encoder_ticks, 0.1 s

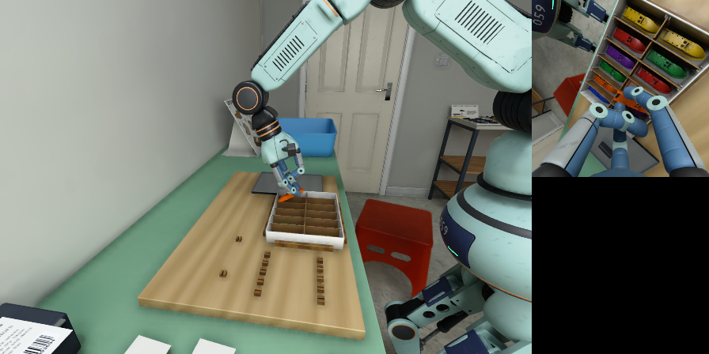R joints -1 39 87 -1 73 -1, 433 2 906, -46 -3 -89, 89 4 -46, 22, tips 0 27 106, 13 6 150, -14 7 150. Torso joints 274. Base. Camera 378 592 1181, 21 -90 -39, -97 -22 -2
2038,2494,3042,2034,2875,2034,22,0,27,106,13,6,150,-14,7,150,274,0,0,2048

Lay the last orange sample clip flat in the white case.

2037,2517,3033,2036,2866,2059,8,0,27,105,7,5,147,-8,6,148,274,0,0,2048
